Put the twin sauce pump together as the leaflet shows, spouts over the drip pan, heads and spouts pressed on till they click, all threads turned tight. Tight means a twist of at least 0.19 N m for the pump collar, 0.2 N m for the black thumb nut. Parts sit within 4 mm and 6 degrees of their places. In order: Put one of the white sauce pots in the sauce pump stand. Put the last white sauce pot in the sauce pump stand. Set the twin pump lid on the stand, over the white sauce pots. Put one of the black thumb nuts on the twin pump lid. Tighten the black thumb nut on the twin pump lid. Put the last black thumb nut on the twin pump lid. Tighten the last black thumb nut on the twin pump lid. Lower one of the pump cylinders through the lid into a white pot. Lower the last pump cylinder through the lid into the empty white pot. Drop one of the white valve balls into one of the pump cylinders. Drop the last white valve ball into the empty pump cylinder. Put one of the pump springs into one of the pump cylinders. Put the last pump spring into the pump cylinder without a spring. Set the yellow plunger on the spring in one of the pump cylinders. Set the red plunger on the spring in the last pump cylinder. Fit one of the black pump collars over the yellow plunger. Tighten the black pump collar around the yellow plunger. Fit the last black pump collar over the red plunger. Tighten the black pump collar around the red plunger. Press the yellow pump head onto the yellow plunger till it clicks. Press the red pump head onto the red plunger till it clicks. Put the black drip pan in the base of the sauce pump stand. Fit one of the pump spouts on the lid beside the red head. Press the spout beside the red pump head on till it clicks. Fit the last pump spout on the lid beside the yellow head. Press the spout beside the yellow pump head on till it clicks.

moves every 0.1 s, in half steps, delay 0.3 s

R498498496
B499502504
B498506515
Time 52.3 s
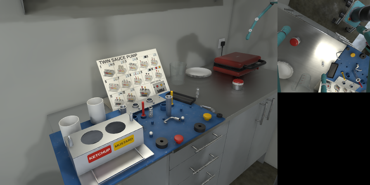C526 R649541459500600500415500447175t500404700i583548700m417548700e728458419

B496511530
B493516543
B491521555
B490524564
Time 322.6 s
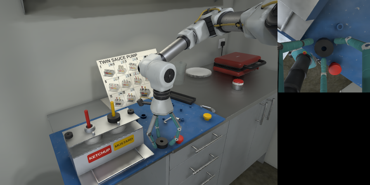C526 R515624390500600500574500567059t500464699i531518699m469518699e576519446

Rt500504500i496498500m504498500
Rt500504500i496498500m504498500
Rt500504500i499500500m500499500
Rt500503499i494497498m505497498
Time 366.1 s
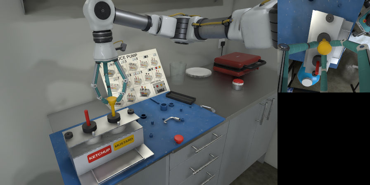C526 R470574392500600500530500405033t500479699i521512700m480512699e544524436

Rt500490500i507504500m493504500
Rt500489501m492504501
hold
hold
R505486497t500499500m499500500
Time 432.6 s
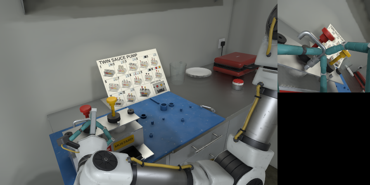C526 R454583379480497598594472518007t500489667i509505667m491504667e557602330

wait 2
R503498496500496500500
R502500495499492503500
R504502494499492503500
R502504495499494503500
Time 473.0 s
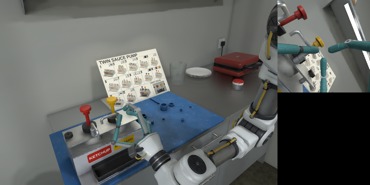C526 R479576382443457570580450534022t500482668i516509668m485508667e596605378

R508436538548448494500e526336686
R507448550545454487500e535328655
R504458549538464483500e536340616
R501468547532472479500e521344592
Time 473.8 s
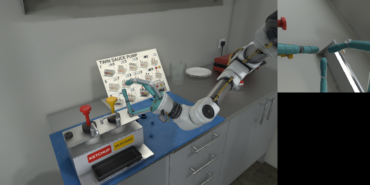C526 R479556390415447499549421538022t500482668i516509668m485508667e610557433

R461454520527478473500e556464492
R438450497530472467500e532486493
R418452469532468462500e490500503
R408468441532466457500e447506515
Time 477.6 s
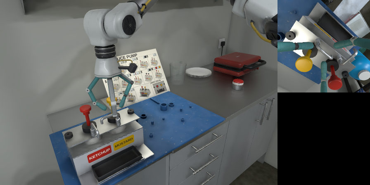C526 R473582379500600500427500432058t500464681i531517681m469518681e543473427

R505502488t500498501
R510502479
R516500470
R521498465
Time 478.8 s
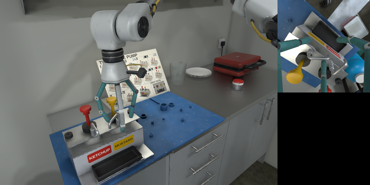C526 R480583370500600500427500432074t500457699i538522699m462522699e542471425

R531498505
R521498503
hold
hold
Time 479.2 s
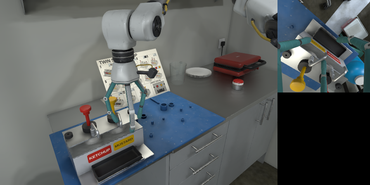C526 R487583369500600500427500432074t500457699i538522699m462522699e546472428

hold
R497498495t500506487i496498490m504497491
R493496490
R491484491t500505487i496498487m504497487
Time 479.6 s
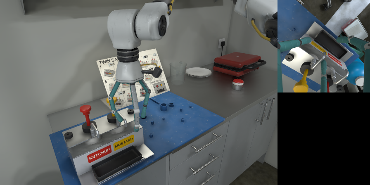C526 R490584370500600500427500432074t500457699i538522699m462522699e548473429

R490474494500498500500t500504487i496498487m504498487
R489476505500492500500t500504487i496498487m504498487
R484484517500486500500t500504487i497498487m503498487
R480494523500480500500t500505493i497498490m503498489
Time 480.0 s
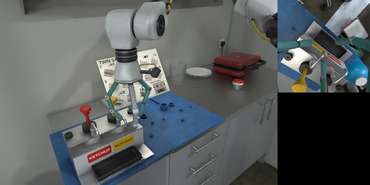C526 R488583369500600500427500432061t500464685i532519688m468518689e547472428

R477502525500476500500t500505496i497498493m503498493
R475506526500474500500t500504499i497498497m503498497e498524510
R475506526500474500500t500506499i497498499m503499499
R475506526500474500500t500505500i496497500m505498500
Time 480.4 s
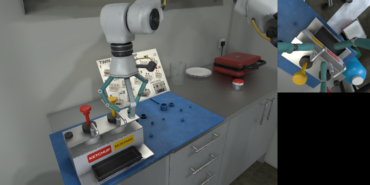C526 R485580372500600500432500427047t500470668i526515670m474515670e548471429

R477506525503474501500t500505500i496498500m505498500
R481510521503480501500t500505500i496498500m504497500
R487516515501486502500t500505500i496498500m504497500
R493516508500492500500t500505500i496498500m504497500
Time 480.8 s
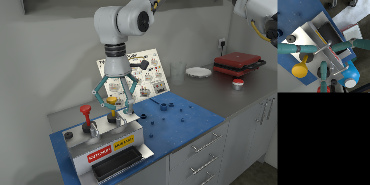C526 R480581377501600499445500416036t500477667i522513667m478513667e547474430

R499514503t500505500i496498500m504498500
R501506497t500505500i496498500m504498500
Rt500505500i496497500m504498500
Rt500505500i496497500m504498500
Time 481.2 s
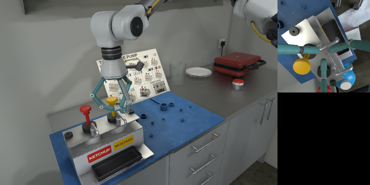C526 R477584380500600500454500411023t500484667i517510667m484509667e546476430

Rt500505500i496498500m504498500
Rt500505500i496498500m504498500
Rt500505500i496498500m504497500
Ri496498500m504497500
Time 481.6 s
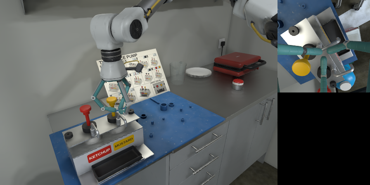C526 R477585380501600500455500411011t500491667i512507667m489507667e545476430

R504500498i496498500m504497500
R504504498i496497500m505497500
R504508498i496497500
R504510498t500503498i497498498m503498497
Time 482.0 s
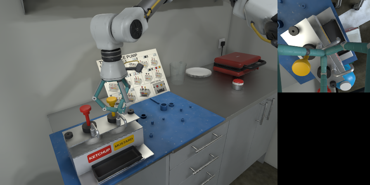C526 R477585380500600500455500411001t500496668i507505667m493504668e545476430

R504510498t500505497i497498497m504498496
R504510498
R502508499t500504498
R500506500
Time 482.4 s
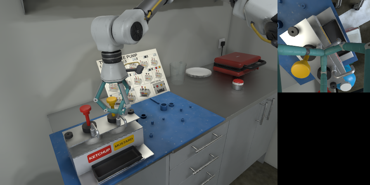C526 R477587381500600500455500411000t500495668i506503669m495503669e545477430

Rm504497498
R498504501
Rt500502499m503498498
Rt500508495i490494494m510494494
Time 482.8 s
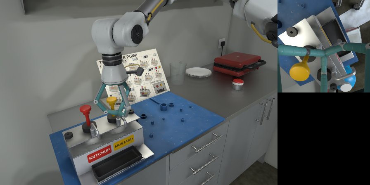C526 R477588381500600500455500411000t500497667i506504668m495504668e544477430

Rt500514490i482489487m518489487
R503504501t500518487i478487483m522486483
hold
hold
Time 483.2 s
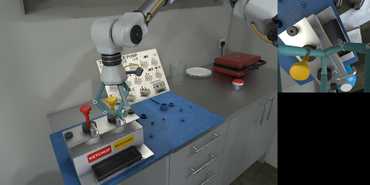C526 R477589381500600500455500411000t500497666i506504667m495504667e544477429

R502506499t500518488i478486484
R502508499
R501512502
R502516504m521485484
R502518504
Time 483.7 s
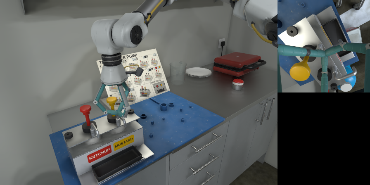C526 R477589381500600500455500411000t500498665i506505666m497504666e544477429

R502522504
R502524504
hold
Rm520485486
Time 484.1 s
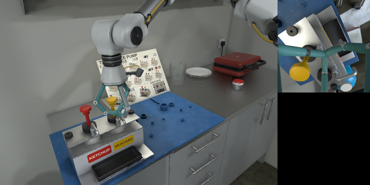C526 R476589381500600500455500411000t500498665i506505666m497505666e544478429

hold
hold
hold
R501518502
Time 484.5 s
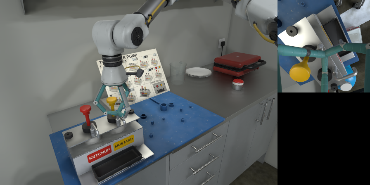C526 R476590381499600500455500411000t500499664i505504665m497505665e544478430

R503514501
R503504501
R503496501
R504486498
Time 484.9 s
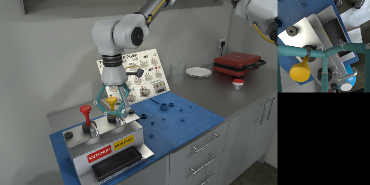C526 R476590381499600500455500411000t500499664i505504665m497505665e544478430

R503478496m521486485
R504474496
R504476496
R504484496
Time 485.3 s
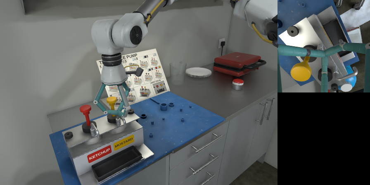C526 R476589382500600500455500411000t500498665i505504666m497504666e544477430

hold
Rt500516490i480488487m519487487
Rt500511493i486491491m513491491
Rt500506496i491495495m508494495
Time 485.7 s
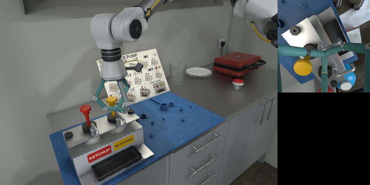C526 R477585381500600500455500411000t500498665i505504666m497504666e546476430

R503494496t500503498i494497498m504497498
R504480498t500495500i501501500m498501500
R510460497t500481503i514509503m485508504
R527438496t500478503i522513503m477513504
R546426493t500477503i519511503m480511503e554502527
R563428491t500488501
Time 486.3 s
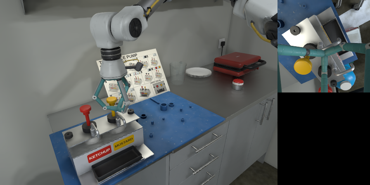C526 R477584381500600500455500411000t500496666i506504667m495504667e546475430

R570440492m497501500
R561458492i501500500
R547472492i500499500
R526484494
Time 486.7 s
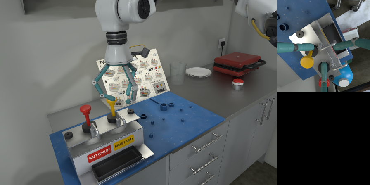C526 R483572380500600500455500411051t500468670i527517670m472517671e555475433

R512492496t500501501m501499500
hold
hold
hold
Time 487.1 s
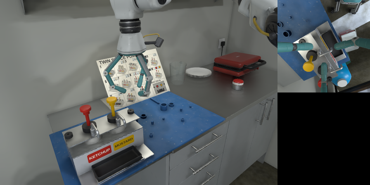C526 R492566380500600500455500411052t500467670i528516670m472517671e562476437

hold
hold
hold
hold
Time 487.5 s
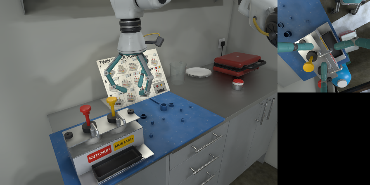C526 R493566380500600500455500411051t500468671i528516670m473516671e562476437

hold
hold
hold
hold
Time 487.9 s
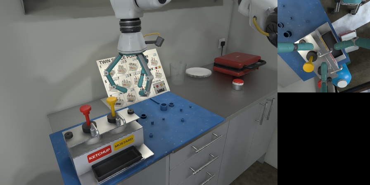C526 R493566380500600500455500411051t500468671i528516670m473516671e562476436

hold
hold
hold
hold
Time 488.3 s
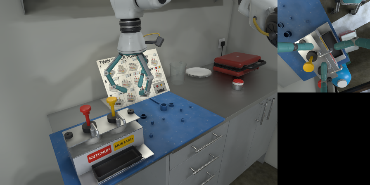C526 R493566380500600500455500411051t500468671i528516670m473516671e562476436

done
